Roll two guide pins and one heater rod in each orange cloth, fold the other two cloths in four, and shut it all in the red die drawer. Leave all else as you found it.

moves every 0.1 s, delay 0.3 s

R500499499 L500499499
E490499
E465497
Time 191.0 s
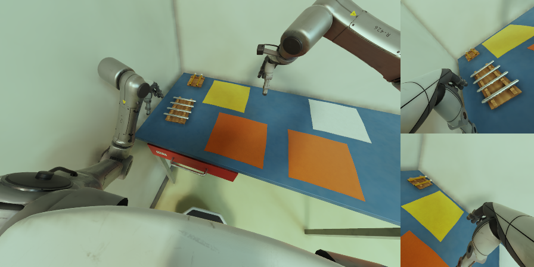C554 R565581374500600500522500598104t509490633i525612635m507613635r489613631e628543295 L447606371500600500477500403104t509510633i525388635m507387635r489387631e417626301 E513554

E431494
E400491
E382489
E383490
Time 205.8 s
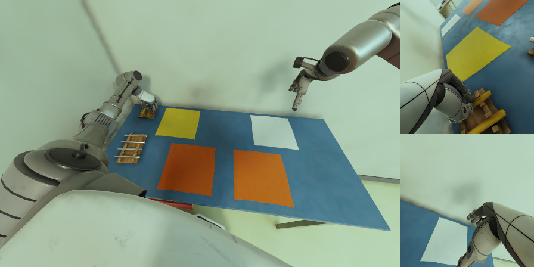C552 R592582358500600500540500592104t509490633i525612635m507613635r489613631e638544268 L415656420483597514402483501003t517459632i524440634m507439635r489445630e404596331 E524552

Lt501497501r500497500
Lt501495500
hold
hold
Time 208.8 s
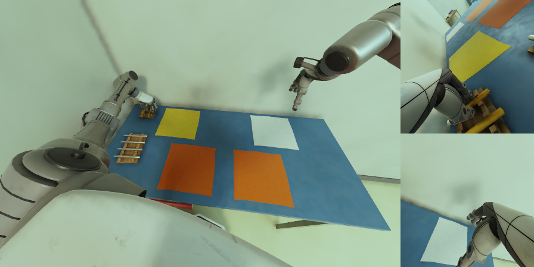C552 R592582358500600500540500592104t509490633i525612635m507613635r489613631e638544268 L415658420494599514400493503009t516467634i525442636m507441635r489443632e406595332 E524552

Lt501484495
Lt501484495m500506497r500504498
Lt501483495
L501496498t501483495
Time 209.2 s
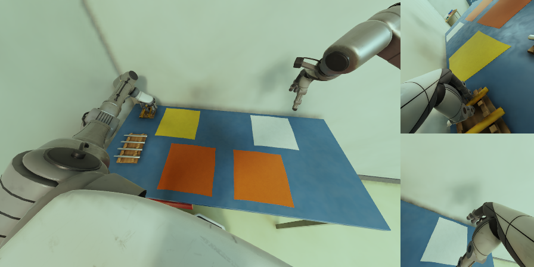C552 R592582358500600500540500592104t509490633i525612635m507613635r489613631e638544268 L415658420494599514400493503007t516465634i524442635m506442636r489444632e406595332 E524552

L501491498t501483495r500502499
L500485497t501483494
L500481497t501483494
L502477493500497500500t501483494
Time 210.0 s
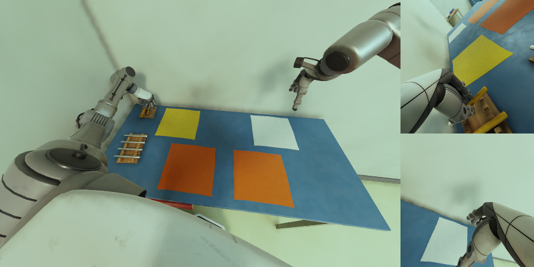C552 R592582358500600500540500592104t509490633i525612635m507613635r489613631e638544267 L416648417493599514400493498007t516465634i524442635m506442635r489445631e399596326 E524552

L523490460501484498500t500483495i498508497
L526498461501483499500t500483495e495528463
L528500461500483499500t500483495e501529465
L531500460500482499500t500483495r500501500
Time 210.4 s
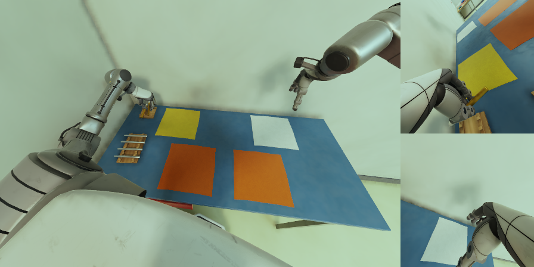C552 R592581358500600500540500592104t509490633i525612635m507613635r489613631e639544268 L423639404492599513402494481007t516465634i525442635m506442635r489445631e391603314 E524552

L533501459500482499500t500484495r500500501
L535501458501483499500t500484495
L536501458501483499500t500484495r500501500e518528472
L537501459500483499500t499484495r500502499e524528475
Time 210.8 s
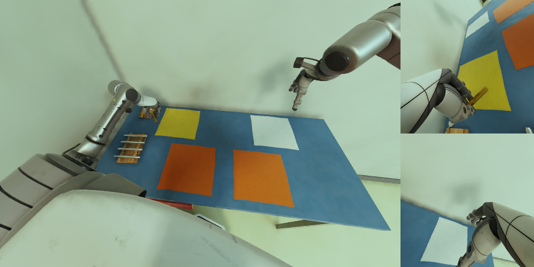C552 R592582358500600500540500592104t509490633i525612635m507613635r489613631e638544268 L435639388489599512410495456007t516464634i524442635m507442635r489445631e389615298 E524552

L537502460500483499500t499484495e528527478
L538501461500483499500t499484495m500507497e531526480
L537502462500483499500t499484494e535525481
L535502464500483499500t499484494e538523483
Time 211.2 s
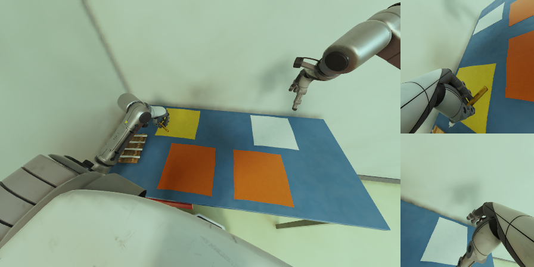C552 R592582358500600500540500592104t509490633i525612635m507613635r489613631e638544268 L450640371488599510424497435007t516465634i524442635m507442635r489445631e396626285 E524552

L534502466500483500500t499484494e540520484
L532502469500483500500t499484495e541518485
L530503473500483500500t499484495
L527504476500484500500t499484495
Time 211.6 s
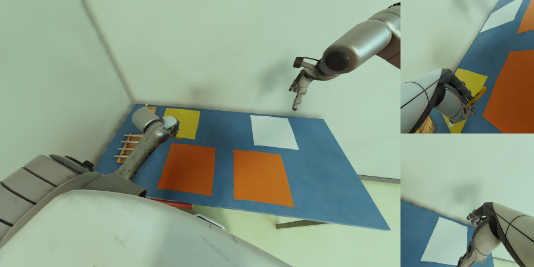C552 R592581358500600500540500592104t509490633i525612635m507613635r489613631e638544268 L466641355488599507443499418007t516465634i524442635m507442636r489445631e410637275 E524552

L523503479501485500500t499484495
L520505482500487500500t499484495m499507496e524506491
L518507484500491500500t499484495e511502498
L516510487500493500500t498484495e505501499
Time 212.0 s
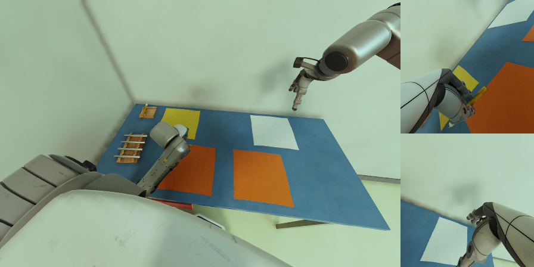C552 R592582358500600500540500592104t509490633i525612635m507613635r489613631e638544269 L478643344487599505465500406007t516465634i524442635m507442636r489445631e426644268 E524552

L514513488500494500500t498484495e508502494
L513514489499494500500t498484495e511502490
L512515491499493500500t498484495e512502490
L509512494500495500500t498484495
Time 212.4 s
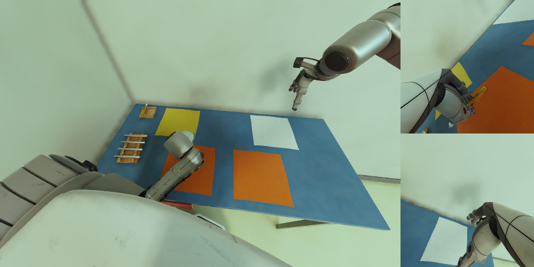C552 R592582358500600500540500592104t509490633i525612635m507613635r489613631e638544269 L486646338486599503479500402007t516465634i524442635m507442635r489446631e433645265 E524552

L504506497t498484495
Lt498484495
Lt498484495
Lt498484495
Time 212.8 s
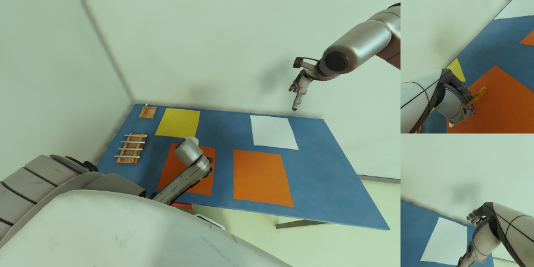C552 R592582358500600500540500592104t509490633i525612635m507613635r489613631e638544269 L490652335486599502487500401007t516465634i524442635m507442635r489446631e437646260 E524552

Lt498484495
Lt498484495
L498500500500499500500t498484495
Lt497484495
Lt497484495
Lt497484495
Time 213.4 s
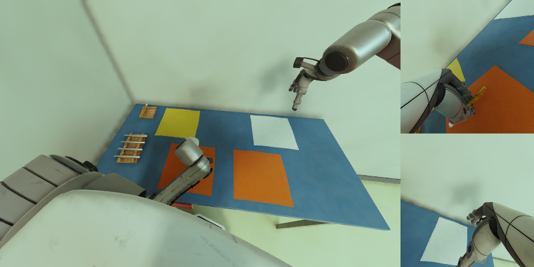C552 R592582358500600500540500592104t509490633i525612635m507613635r489613631e638544269 L490652335486599502487500401007t516465634i524442635m507442635r489446631e437646260 E524552

Lt497484495
L499500499500501500500t497484495
L500505501500503501500t497484495e493499505
L501510502501505502500t497484495e486498509
L501511502501506502500t497484495e486498508
L500510501500506502500t497484495e490498505
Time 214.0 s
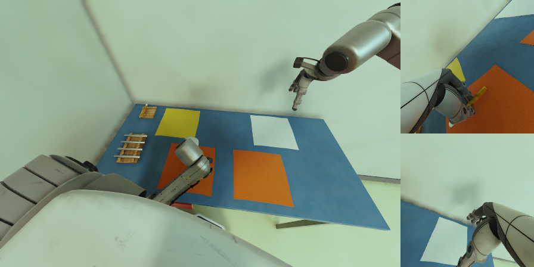C552 R592582358500600500540500592104t509490633i525612635m507613635r489613631e638544269 L490653335486599502487500401007t516465634i524442635m507442635r489446631e437646260 E524552

L500508500500504502500t497484495i499508497e494499502
L500506499t497484495e496499500
L500504499t497484495e498500500
L499502499t497484495
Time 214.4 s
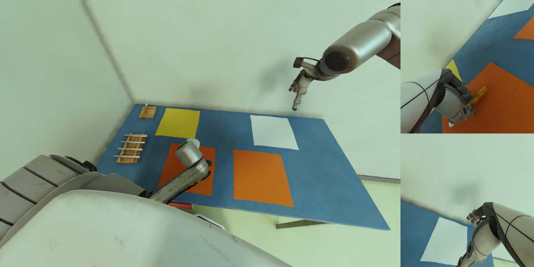C552 R592582358500600500540500592104t509490633i525612635m507613635r489613631e638544268 L491657336483598503479500402007t516465634i524442635m507442635r489446631e431645262 E524552

L499501499t496484495
Lt496484495m499507496
Lt496484495
Lt496484495
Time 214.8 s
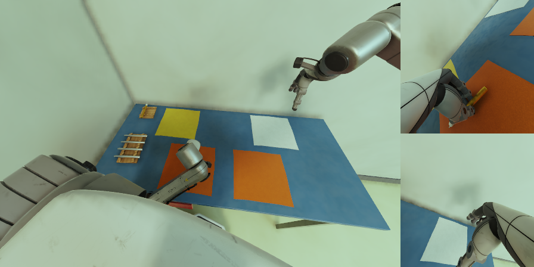C552 R592582358500600500540500592104t509490633i525612635m507613635r489613631e638544269 L491660336482598504478500402007t516465634i525442635m507442635r489446631e430645262 E524552

Lt497488496i499506498m500505497r500501500
Lt499496499i500502499m500502499r501500500
Lt500501500i500499500m500499500r500499500
hold
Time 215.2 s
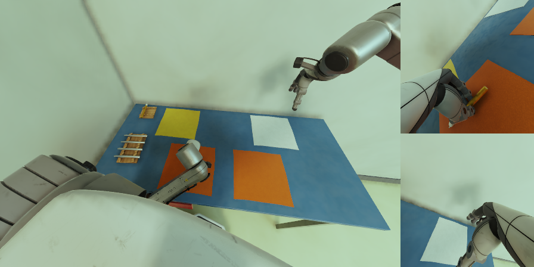C552 R592582358500600500540500592104t509490633i525612635m507613635r489613631e638544269 L491660336482598504478500402007t516465634i525442635m506442635r489446631e430645262 E524552

Li500499500m500499500r499499500
Lt500501500i500499500m500499500r500498500
Lt500503500i500497500m500497500r500496500
Lt499506500i500491500m500491500r500491500
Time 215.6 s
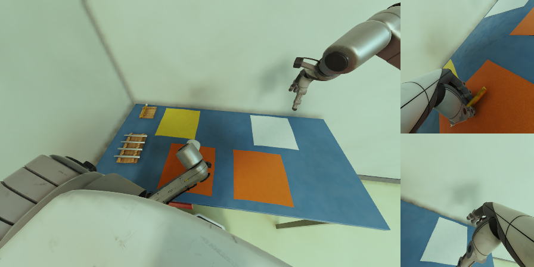C552 R592582358500600500540500592104t509490633i525612635m507613635r489613631e638544269 L491660336482598504478500402010t516467634i525441635m506441635r489445631e430645262 E524552

Lt499505500i500490500m500490500r500489500
Lt500502500m500492500r500488500
Lt500499500
Lt500497500
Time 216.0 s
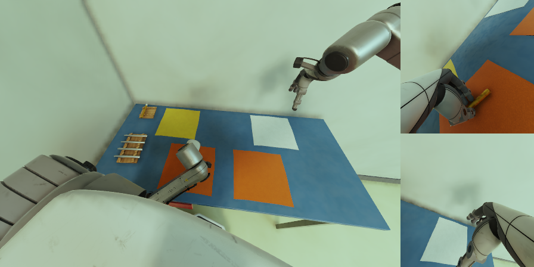C552 R592582358500600500540500592104t509490633i525612635m507613635r489613631e638544269 L491660336482598504478500402016t515470634i525437635m506438635r489441631e430645262 E524552

hold
hold
L499493499
L499487499
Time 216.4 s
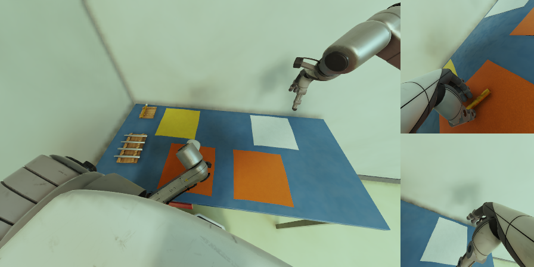C552 R592582358500600500540500592104t509490633i525612635m507613635r489613631e638544269 L491660336482598504478500402025t515470634i525430635m506430635r488429631e430645262 E524552

L500484499
L500484499
L499484499
L499485500
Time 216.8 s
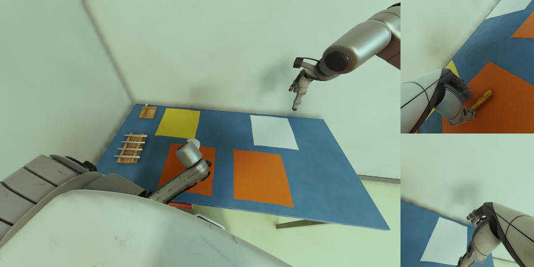C552 R592582358500600500540500592104t509490633i525612635m507613635r489613631e638544269 L491656336482598504478500403024t515469634i525430635m506430635r488429631e431645263 E524552

L500490500
hold
L499499499
hold
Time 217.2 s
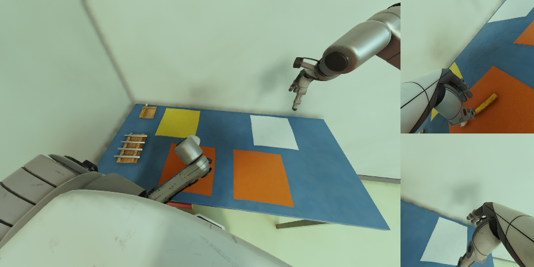C552 R592582358500600500540500592104t509490633i525612635m507613635r489613631e638544269 L491650336482598504478500402024t515469634i525430635m506430635r488429631e434645265 E524552

L497498501500501500500i500499500m500499500
L486488510499507499500
L475478520498513499500t500501500r500499500
L469474525497515499500e471489534
L467476527496516499500i500499500
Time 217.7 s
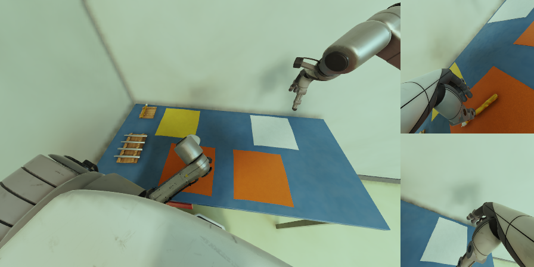C552 R592582358500600500540500592104t509490633i525612635m507613635r489613631e638544269 L490650336482598504477500403024t515469634i525430635m506429635r488429631e434645266 E524552

L467483527497516499500
L468489527498515499500
L466494528498514500500
L465498530498514501500
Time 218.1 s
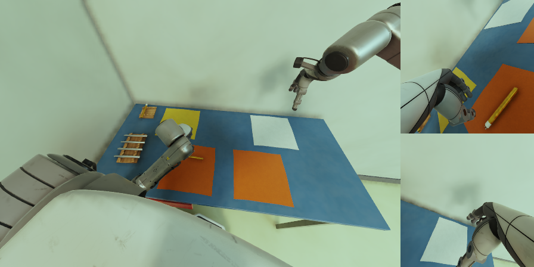C552 R592582358500600500540500592104t509490633i525612635m507613635r489613631e638544268 L477639348484599503454495411026t515470634i525429635m506429635r488428631e419639280 E524552

L463500531499514502500
L461500532499514502500
L460499533499514501500
L460499534499514501500e476477516
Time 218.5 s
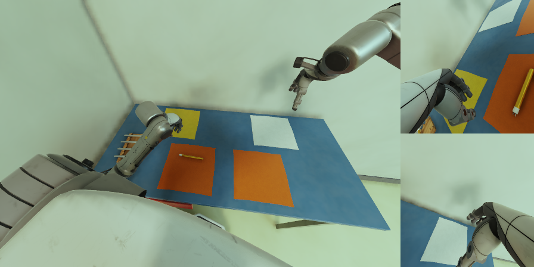C552 R592582358500600500540500592104t509490633i525612635m507613635r489613631e638544268 L465637359484599503439493421026t515470634i525428635m506429635r488428631e408633285 E524552

L460499534499514502500e481477518
L461499534499514502500e483476521
L462499534499514501500e486476522
L463499533499514501500e489476524
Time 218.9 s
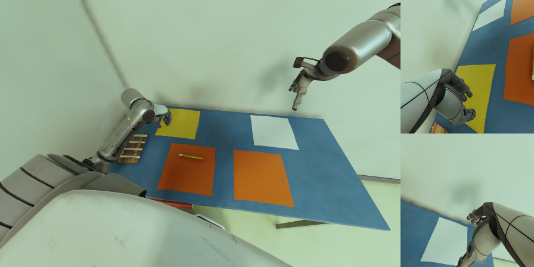C552 R592582358500600500540500592104t509490633i525612635m507613635r489613631e638544268 L448638373483598504423489437026t515470634i525428635m506429635r488428631e395623291 E524552

L464499532500514502500e493475526
L466498531500514502500e497476527
L470498528499514502500
L473499526499515502500
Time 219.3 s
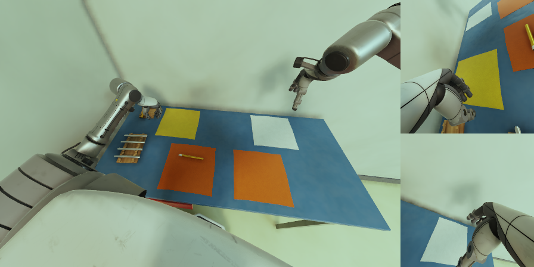C552 R592581358500600500540500592104t509490633i525612635m507613635r489613631e638544268 L431638389482598506412486454026t515470634i525428635m506429635r488428631e388612300 E524552

L477499524499515502500
L481498522499513502500
L484499519500510502500
L487502517500508502500
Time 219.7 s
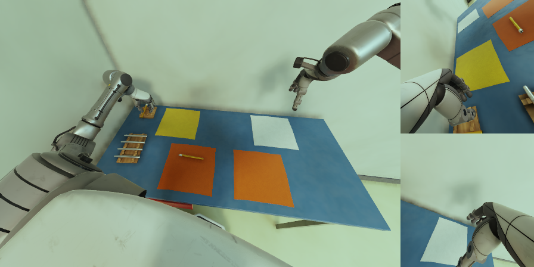C552 R592582358500600500540500592104t509490633i525612635m507613635r489613631e639544268 L417638402481598508405484475026t515470634i525428635m506429635r488428631e387602311 E524552

L488507515501506501500
L490511514501505500500
L491515513501504500500
L492517512500504501500
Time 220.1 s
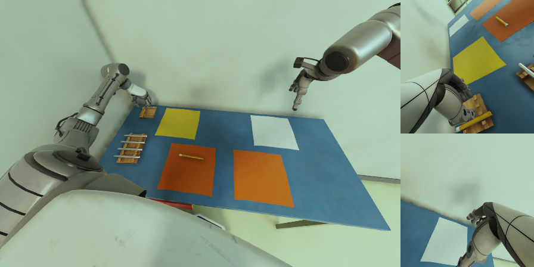C552 R592582358500600500540500592104t509490633i525612635m507613635r489613631e639544268 L409639411480598510402481491026t515470634i525428635m506429635r488428631e391595321 E524552

L495519510500505501500
L497518508501504501500
L499510504501502501500
L500502500
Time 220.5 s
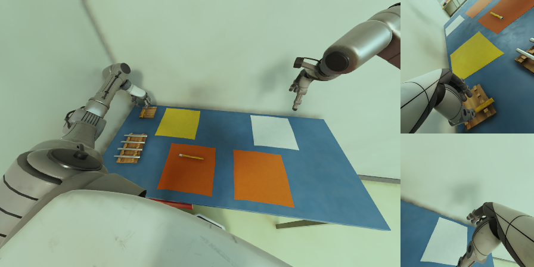C552 R592582358500600500540500592104t509490633i525612635m507613635r489613631e639544268 L405646418481598511402482497026t515470634i525428635m506429635r488428631e397591328 E524552

hold
L500498498500500500500
L501498498
hold
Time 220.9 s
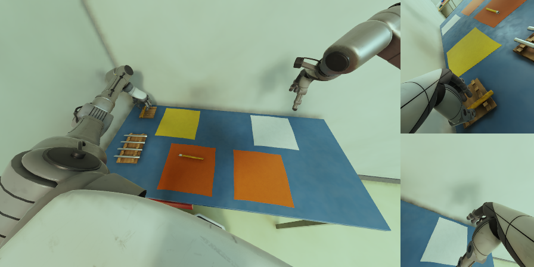C552 R592582358500600500540500592104t509490633i525612635m507613635r489613631e638544267 L404651420481597512402481501026t515470634i525428635m506429635r488428631e402590332 E524552

hold
hold
L500498498
L500502498
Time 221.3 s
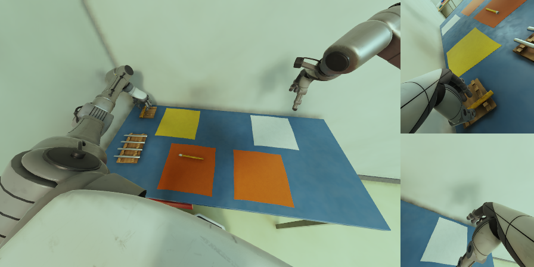C552 R592582358500600500540500592104t509490633i525612635m507613635r489613631e639544268 L404651420481597512402481501026t515470634i525428635m506429635r488428631e402590333 E524552

L500509499
L501512500
L501511499
L501508498
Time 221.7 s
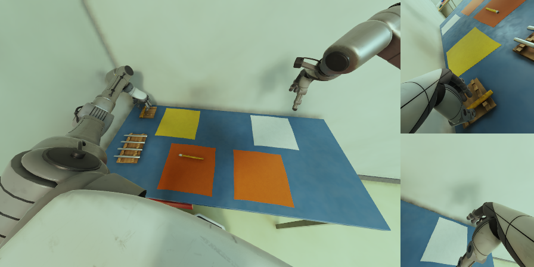C552 R592582358500600500540500592104t509490633i525612635m507613635r489613631e639544268 L404652421481597512402481501026t515470634i525428635m506429635r488428631e402590333 E524552

L501505498
L501502498
hold
hold
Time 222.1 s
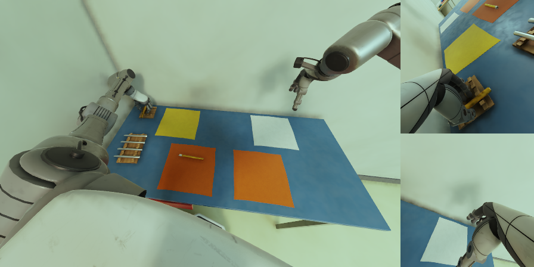C552 R592582358500600500540500592104t509490633i525612635m507613635r489613631e638544268 L404657421481597512402481501026t515470634i525428635m506429635r488428631e405590334 E524552

hold
Lt501496500i500502501m500503500r500503500
Lt501495500i500503501m500505500r500504500
Li500504500r500504500
Lt501496500i500506500m500505500r500504500
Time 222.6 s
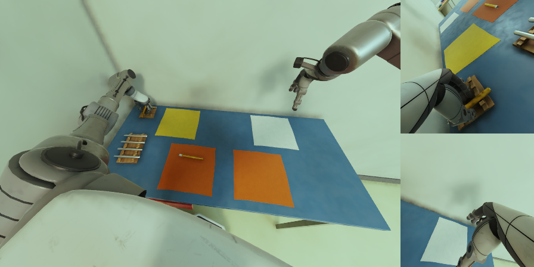C552 R592582358500600500540500592104t509490633i525612635m507613635r489613631e638544268 L404658421481597512402481501025t515470634i525429635m506429635r488428631e405590335 E524552

Lt501496500i500505500m500505500r500504500
Lt501496500i500504500m500505500r500504500
L500500497t500501500i500505500m500505500r500504500
Li500505500m500505500r500504500
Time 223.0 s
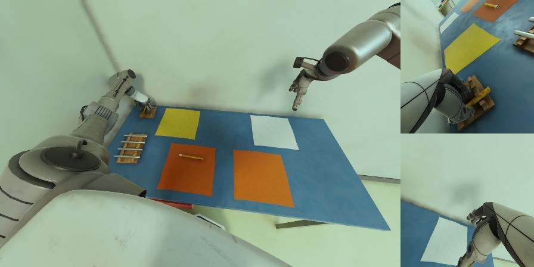C552 R592582358500600500540500592104t509490633i525612635m507613635r489613631e638544268 L404658421481597512402481501014t516465634i525435635m506435635r489433631e406590335 E524552

Li500505500m500500499r500504500
Lt501493498i499500499m500500499r500506500
Lt502485496i499502498m500501499r500505500
Lt502479493i499505497m500504498
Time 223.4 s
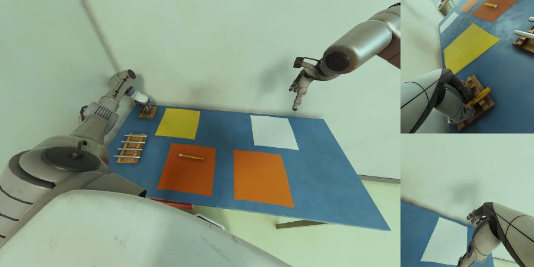C552 R592582358500600500540500592104t509490633i525612635m507613635r489613631e638544268 L404658421481597512402481501010t516467635i525441636m506440635r489439631e405590335 E524552

Lt502481494i499507497m500505498r500502499
Lt502483495r500503499
Lt501483495
Lt501483494
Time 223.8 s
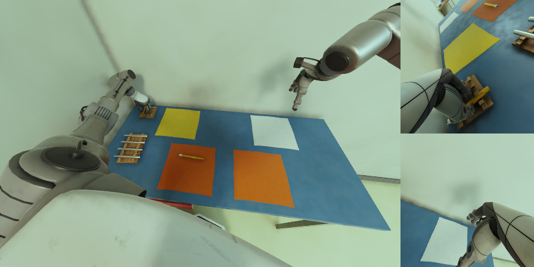C552 R592582358500600500540500592104t509490633i525612635m507613635r489613631e639544268 L404658421481597512402481501007t516463634i525440635m507439635r488441632e406590335 E524552

Lt501483494
Lt501484494
Lt501484495r500504498
L502498497t501484495
Lt501484495
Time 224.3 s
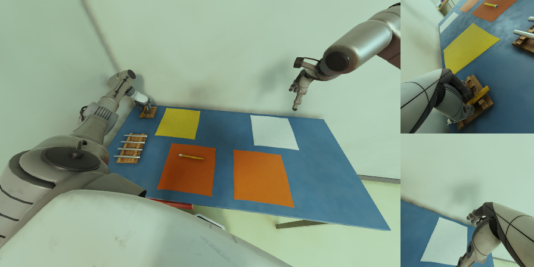C552 R592582358500600500540500592104t509490633i525612635m507613635r489613631e638544268 L404658421481597512402481501007t516463634i525440635m507439635r488441632e405591335 E524552

L502498497t501483494r501502499
Lt501483494
Lt501484494
L501497498t501484495r500502499
